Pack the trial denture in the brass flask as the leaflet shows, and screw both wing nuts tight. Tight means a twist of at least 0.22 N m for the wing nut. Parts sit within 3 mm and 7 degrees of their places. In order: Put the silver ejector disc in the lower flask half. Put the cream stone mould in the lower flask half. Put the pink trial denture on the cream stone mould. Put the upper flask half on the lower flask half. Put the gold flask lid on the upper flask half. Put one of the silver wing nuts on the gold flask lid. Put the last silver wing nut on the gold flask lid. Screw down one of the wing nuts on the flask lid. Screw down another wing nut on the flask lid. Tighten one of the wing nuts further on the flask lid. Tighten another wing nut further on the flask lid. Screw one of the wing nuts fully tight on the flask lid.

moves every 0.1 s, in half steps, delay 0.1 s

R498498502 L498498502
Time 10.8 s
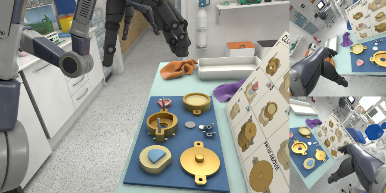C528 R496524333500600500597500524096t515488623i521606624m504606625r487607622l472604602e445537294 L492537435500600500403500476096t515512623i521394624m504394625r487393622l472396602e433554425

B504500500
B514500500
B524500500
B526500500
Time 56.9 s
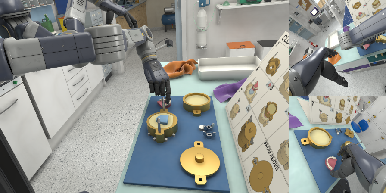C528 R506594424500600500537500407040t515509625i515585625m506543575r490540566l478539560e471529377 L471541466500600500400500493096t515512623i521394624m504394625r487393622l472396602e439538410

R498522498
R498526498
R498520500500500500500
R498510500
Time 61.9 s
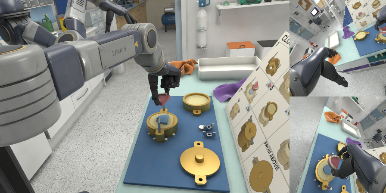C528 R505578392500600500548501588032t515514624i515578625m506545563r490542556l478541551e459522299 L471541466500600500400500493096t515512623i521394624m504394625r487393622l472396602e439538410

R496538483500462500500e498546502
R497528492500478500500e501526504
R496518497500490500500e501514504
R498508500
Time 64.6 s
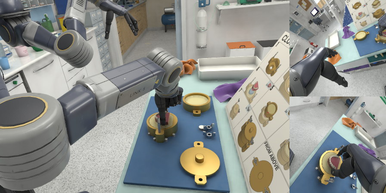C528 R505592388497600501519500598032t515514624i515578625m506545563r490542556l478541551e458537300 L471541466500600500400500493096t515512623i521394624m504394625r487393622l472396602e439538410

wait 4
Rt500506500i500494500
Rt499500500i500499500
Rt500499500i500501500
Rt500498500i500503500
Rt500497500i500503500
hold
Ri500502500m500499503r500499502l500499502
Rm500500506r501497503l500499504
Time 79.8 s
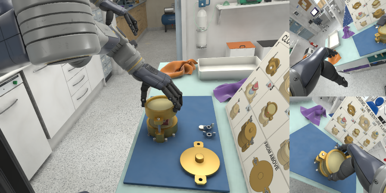C528 R503582389501600499598499481092t518494624i526601624m503602627r485595622l471607601e470508320 L471541466500600500400500493096t515512623i521394624m504394625r487393622l472396602e439537410

R494502501
R494502499
R496502497
hold
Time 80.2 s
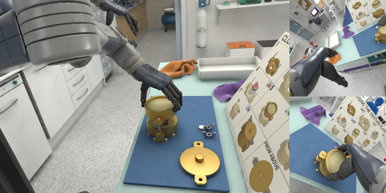C528 R503582389501600499598499481092t518495624i526601624m503602627r485595622l471607601e470508320 L471541466500600500400500493096t515512623i521394624m504394625r487393622l472396602e439537410

R498502500
R500502500
R500502502
R498502502
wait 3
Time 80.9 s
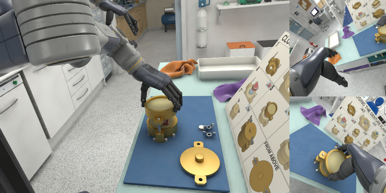C528 R503582389500600499598499481092t518494624i526601624m503602627r485595622l471607601e470508320 L471541466500600500400500493096t515512623i521394624m504394625r487393622l472396602e439537410

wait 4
R502502502
R499502504
R495502505
R494502503
R492502501
R494502499e500500502
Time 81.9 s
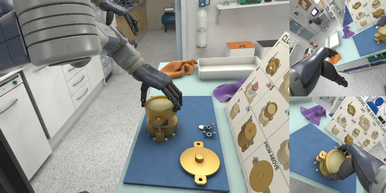C528 R503582390501600499598499481092t517495624i526601624m503602627r485595622l471607601e470508321 L471541466500600500400500493096t515512623i521394624m504394625r487393622l472396602e439537410

R496502497e498496498
R498494498e498496498
R500490498e500500502
R502492502e501500504
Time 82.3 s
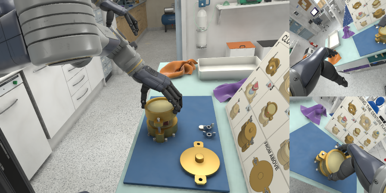C528 R502583389500600499598500481092t518495624i526601624m503602627r485595622l471607601e470508320 L471541466500600500400500493096t515512623i521394624m504394625r487393622l472396602e439537410

R501494504e501500504
R499494504e501500504
R496494501e501502504
Re500498502
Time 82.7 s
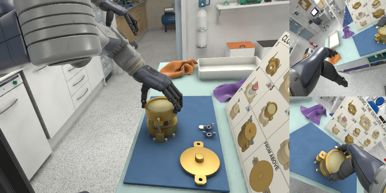C528 R503583389500600498598500481092t518494624i526601624m503602627r485595622l471607601e470508320 L471541466500600500400500493096t515512623i521394624m504394625r487393622l472396602e439537410

hold
hold
hold
hold
R496504501
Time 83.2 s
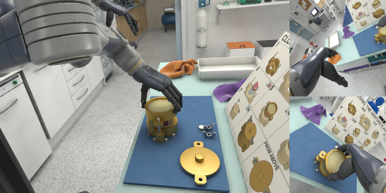C528 R503583389500600499598499481092t518494624i526601624m503602627r485595622l471607601e470508320 L471541466500600500400500493096t515512623i521394624m504394625r487393622l472396602e439537410

R496514501
R498524502
R498528502
R496520501
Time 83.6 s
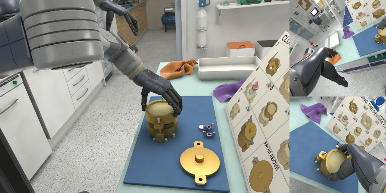C528 R503587389500600499598499481092t518494624i526601624m503602627r485595622l471607601e471511321 L471541466500600500400500493096t515512623i521394624m504394625r487393622l472396602e439537410

R498508500e502504502
Re501496506
hold
R498496502
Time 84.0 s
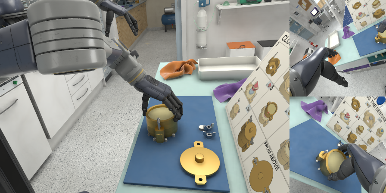C528 R503590389500600499598499481092t518494624i526601624m503602627r485595622l471607601e471512322 L471541466500600500400500493096t515512623i521394624m504394625r487393622l472396602e439537410

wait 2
R498500502t498507500i499493501m500495500r502494500
Rt499500500i500500501m500500501r500500501l500501500
Rt500499500i500502500m500502500r500502500l500502499
Rt500498500i500502500m500503499r500503500l500504497
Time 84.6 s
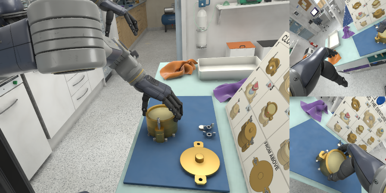C528 R503591389501600499598499481094t518493624i527602624m503603627r485596622l471607601e471512322 L471541466500600500400500493096t515512623i521394624m504394625r487393622l472396602e439537410

Rt500497500i500503500m500504498r500503500
Rt499492498i499507498m500508495r500510499l501507495
Rt498489496i497508496m500511493r501512497
R496498499t498493497i496504497m501507496r502510496l501502498
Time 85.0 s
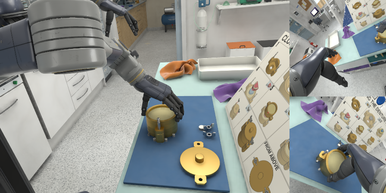C528 R503591389501600499598499481096t518488623i527608623m503608624r485601622l471612597e471512322 L471541466500600500400500493096t515512623i521394624m504394625r487393622l472396602e439537410

Ri496501499m501501500r502506497
Rt501500499i498502498m500497502l500498502
Rt501501500i498503497m500497502
Rt499500500i499504496
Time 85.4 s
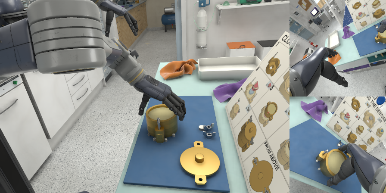C528 R503591389501600499598499481096t516482620i522609623m504613621r487612619l472611597e471512322 L471541466500600500400500493096t515512623i521394624m504394625r487393622l472396602e439537410

Ri499505495l500499501
Ri500502498
Ri500500501
R498498502
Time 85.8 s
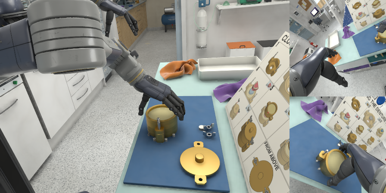C528 R502591389500600499598499481096t515481620i521613619m504612622r487612618l472610598e471512322 L471541466500600500400500493096t515512623i521394624m504394625r487393622l472396602e439537410

R498496502
R498492502
R498484500
R498470500
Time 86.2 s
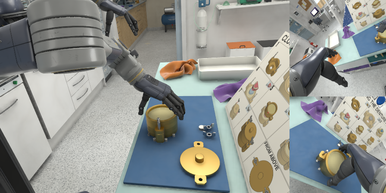C528 R502590390500600499598499481096t515482620i521612621m504612622r487612618l472610599e471512322 L471541466500600500400500493096t515512623i521394624m504394625r487393622l472396602e439537410

R498460500502500500500
R498452502e491474493
R496456501e491472493
R496468501
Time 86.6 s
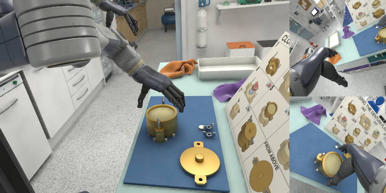C528 R503582389500600500598499481096t515482620i521611621m504612622r487612618l472610599e469508320 L471541466500600500400500493096t515512623i521394624m504394625r487393622l472396602e439537410

R498482500
hold
hold
hold
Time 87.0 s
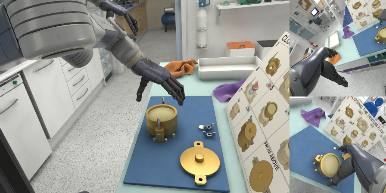C528 R502577389500600499598499481096t515482620i521611621m504612622r487612618l472610599e468505319 L471541466500600500400500493096t515512623i521394624m504394625r487393622l472396602e439537410

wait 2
Rt500501500
Rt500502501i501498501m500499500r500491502
R498498502t500503502i502496502m501497501r500460499l501478509
Rt500504502i503495502m502496502r502434474l505445501
Rt500504502i502496502m502496503r503444453l507434472
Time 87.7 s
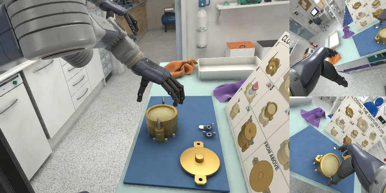C528 R502577389500600499598500481096t515484621i522609623m505610623r487583620l473595606e469505319 L471541466500600500400500493096t515512623i521394624m504394625r487393622l472396602e439537410

Rt500503501r503472453l504457455
Rr501494474l503486466
Rm500499500l500499484
Rr500501497
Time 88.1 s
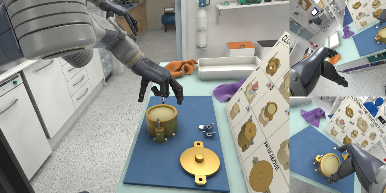C528 R502577389500600499598500481096t515488623i524606624m506607626r490540568l478539564e469505319 L471541466500600500400500493096t515512623i521394624m504394625r487393622l472396602e439537410

Rr500500498l500501497
Rr500500499l501500499
Rt500503501i500498501m500499500l501500499
R501498496t500514502i500488501m500491500
R504498486t500517501i500486501m500488500
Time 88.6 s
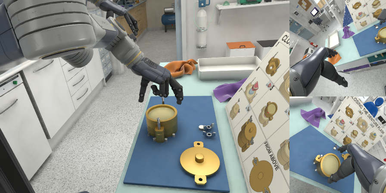C528 R503577389500600499598500481096t515489623i524604625m506605625r490540566l479539560e469505319 L471541466500600500400500493096t515512623i521394624m504394625r487393622l472396602e439537410

R512496471i500489500m500488500
R522494454t499510500i500490500m500488500e482518453
R530496439502500500500t499514500i500489500m500488500e474530438
R536502428t500515500i500489500m500488500e466518437
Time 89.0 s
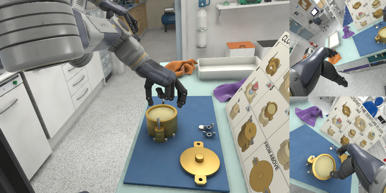C528 R507577381500600500598500481065t515508625i524587626m506589625r490540566l479539560e466507313 L471541466500600500400500493096t515512623i521394624m504394625r487393622l472396602e439537410

R538512424t500512500i500489500m500488500e465512445
R536524426t500507500i500489500m500488500e468516453
R535536430t500502500i500494500m500495500e473522462
R535544432t500499500i500499500m500498500e474526464
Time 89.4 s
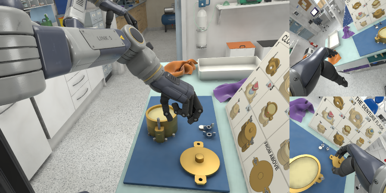C528 R515581364500600500598500481036t515522625i524572626m506573625r490540566l479539560e458510300 L471541466500600500400500493096t515512623i521394624m504394625r487393622l472396602e439537410

R530544437500498500500t501508498i500495499m500496499r500500499l500500499e479526473
R525538447t500500499i500498500m500499500r500501500l500501500
R517528460t500508499i500495499m500496499r500500499l500500499
R509518475t500498501i500501500m500499500r500500501l500500501
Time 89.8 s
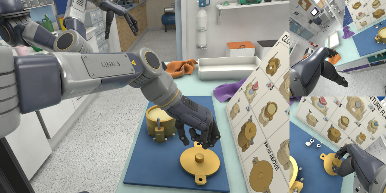C528 R522590351499600500598501482030t515525623i524569625m506571625r490540566l479539559e453516294 L471541466500600500400500493096t515512623i521394624m504394625r487393622l472396602e439537410

R506508489498500498500t500498501i500502500
Rm500501501
hold
hold
hold
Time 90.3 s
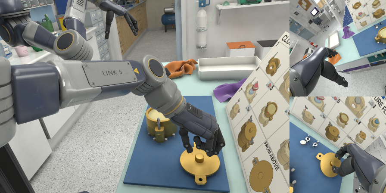C528 R524592348500600500598500482032t515524624i524570625m506571626r490540566l478539560e452518292 L471541466500600500400500493096t515512623i521394624m504394625r487393622l472396602e439537410

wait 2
R498504502
R498512502
R498520502
R498524502e505514505
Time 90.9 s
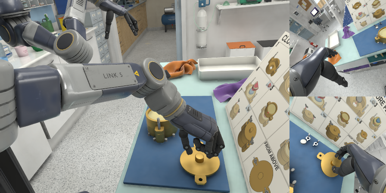C528 R524594349500600500598500482032t515524624i524570625m506571626r490540566l478539560e452519292 L471541466500600500400500493096t515512623i521394624m504394625r487393622l472396602e439537410

R498520502e505508505
R498510502
R498502502
hold
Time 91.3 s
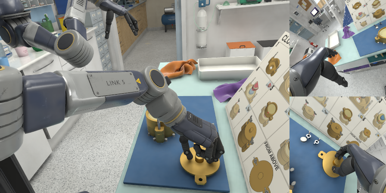C528 R524598349500600500598500482032t515524624i524570625m506571626r490540566l478539560e453521293 L471541466500600500400500493096t515512623i521394624m504394625r487393622l472396602e439537410

hold
Rt500506500i500496500m500494500
hold
Ri500495500m500494499
Rt500505500i500495500m500494499
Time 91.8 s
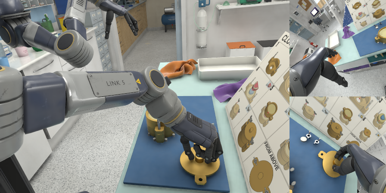C528 R524598349500600500598500482022t515529624i524567625m506565626r490540566l478539560e453521293 L471541466500600500400500493096t515512623i521394624m504394625r487393622l472396602e439538410

Ri500495500m500495500
Rt500502500i500495500m500496500
Rt500499500i500495500m500501500
Rt500505499i500499500m500498499
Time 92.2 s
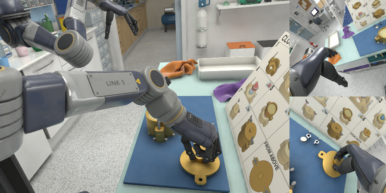C528 R524598349500600500598500482017t515530625i524561626m506562626r490540566l478539560e453521293 L471541466500600500400500493096t515512623i521394624m504394625r487393622l472396602e439538410

Rt501513496i499496498m500494497r500500498l501500498
Rt501517495i499495498m500492497r500500497l501500497
Ri499494498r500500497
Rt501514496r500500497l501500497
Rr500500497
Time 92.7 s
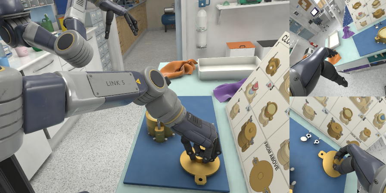C528 R524598349500600500598500482014t515532624i524561625m506561625r490540564l479539557e453521293 L471541466500600500400500493096t515512623i521394624m504394625r487393622l472396602e439538410

Rr500500497l501500498
Rr500500497l500500498
hold
Rr500501497l500500498
R498496502
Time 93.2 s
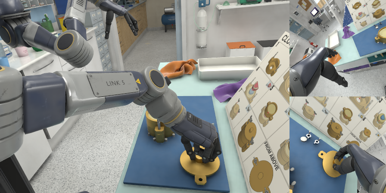C528 R524598349500600500598500482014t515532624i524561625m506561625r490540559l479539554e453521293 L471541466500600500400500493096t515512623i521394624m504394625r487393622l472396602e439538410

R498492502
R496484503r499501499l500501499
R493474509t501516495i499493498m499491497
R490466517t501518494i498492497m499490496r500501499l500501499
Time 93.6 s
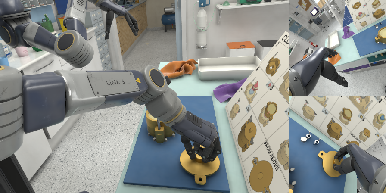C528 R524598349500600500598500482014t515532624i524561625m506561625r490541557l479539552e453521293 L471541466500600500400500493096t515512623i521394624m504394625r487393622l472396602e439538410

R485454524t502520493i498491497m500489495r500501499l500501499
R482448532l500501499e509472511
R479446538r500501499l500501499e510470513
R477446539r500501499e512470518
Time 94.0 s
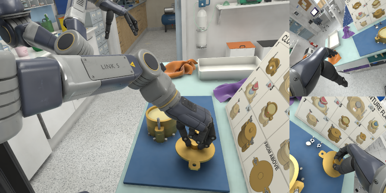C528 R521589353500600500598500482013t516532624i524561625m507561626r490542556l478541551e453516294 L471541466500600500400500493096t515512623i521394624m504394625r487393622l472396602e439537410

R476448543e514474520
R476450545e516494518
R471456549e518508516
R469466550e523502525
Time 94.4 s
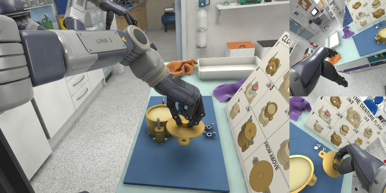C528 R516578363500600500598500482013t516532624i524561625m507561626r490543556l478542551e456512298 L471541466500600500400500493096t515512623i521394624m504394625r487393622l472396602e439537410

R469476554e528494536
R468484558e529492540
R466492560e531496544
R466498558e530500546
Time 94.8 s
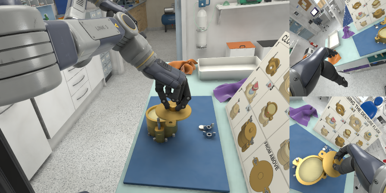C528 R510573375500600500598500482013t516532624i524561625m507561626r490543556l478542551e461511304 L471541466500600500400500493096t515512623i521394624m504394625r487393622l472396602e439537410

R471502551e527504542
R476504541e522504535
R482502530e516504530
R487502521e510500517
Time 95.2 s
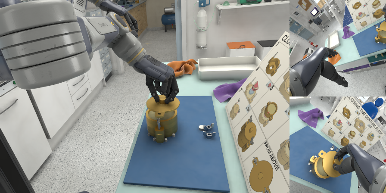C528 R504574386500600500598500482013t516532624i524561625m507561626r490543556l478542551e467511313 L471541466500600500400500493096t515512623i521394624m504394625r487393622l472396602e439537410

R492500511
hold
hold
hold
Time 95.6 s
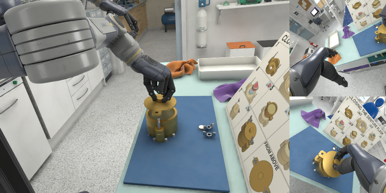C528 R503575389500600500598500482013t516532624i524561625m507561626r490543556l478542551e469511316 L471541466500600500400500493096t515512623i521394624m504394625r487393622l472396602e439537410

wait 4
R496496501500498498500
R496498501500496498500
R496500501499494496500t500519493
R496502501499494496500
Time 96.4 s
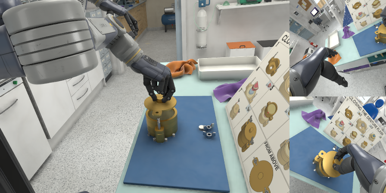C528 R503575389501600500599499483013t516532624i524561625m507561626r490543556l478542551e468512316 L471541466500600500400500493096t515512623i521394624m504394625r487393622l472396602e439537410

R496504501
R498506502
R498510502
R498510502
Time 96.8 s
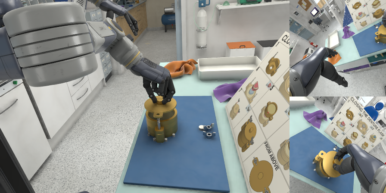C528 R502577389503600499599497486013t515532624i524561625m507561626r490543556l478542551e469512315 L471541466500600500400500493096t515512623i521394624m504394625r487393622l472396602e439537410

R498506502
R498502502
R496500501
hold
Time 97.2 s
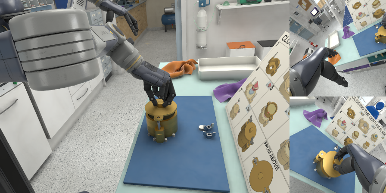C528 R503580389503600499599497486013t515532624i524561625m507561626r490543556l478542551e469514316 L471541466500600500400500493096t515512623i521394624m504394625r487393622l472396602e439537410

hold
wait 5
R498500500
R498504500
R498506500
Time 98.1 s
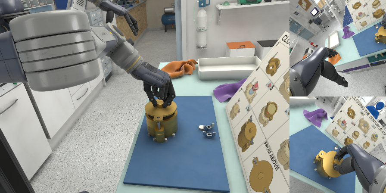C528 R502580389503600499599497486013t515532624i524561625m507561626r490543556l478542551e469514316 L471541466500600500400500493096t515512623i521394624m504394625r487393622l472396602e439537410

R498508502
R498510502
R498508502
R496504501
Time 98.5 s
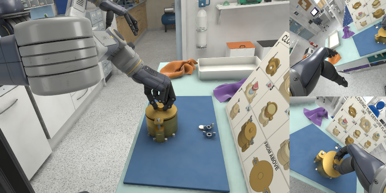C528 R503583389502600499599497486013t515532624i524561625m507561626r490543556l478542551e469516316 L471541466500600500400500493096t515512623i521394624m504394625r487393622l472396602e439537410

R496502499
hold
R496500499500500500500
hold
hold
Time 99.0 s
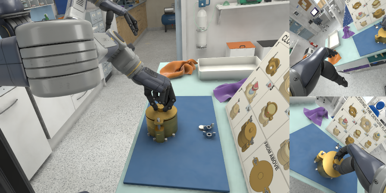C528 R503584389503600499599497486013t516532624i524561625m507561625r490543556l478542551e469517316 L471541466500600500400500493096t515512623i521394624m504394625r487393622l472396602e439537410

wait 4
R498498500
R500496502
R502494502e501492506
R501494504
